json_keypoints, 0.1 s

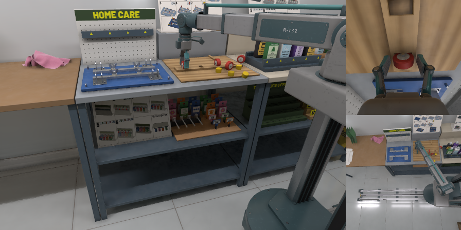R 368 -650 838, 0 0 -100, -2 100 0, 65. Base. Camera 744 518 1202, -23 -84 -49, -97 25 1
{"arm": {"points": [368.1, -650.1, 957.7, 368.8, -692.8, 837.7, 367.4, -607.7, 837.6]}, "base": [0.0, 0.0, 0.000]}

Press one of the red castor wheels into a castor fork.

{"arm": {"points": [368.1, -650.1, 957.8, 368.5, -672.8, 837.8, 367.7, -627.7, 837.7]}}
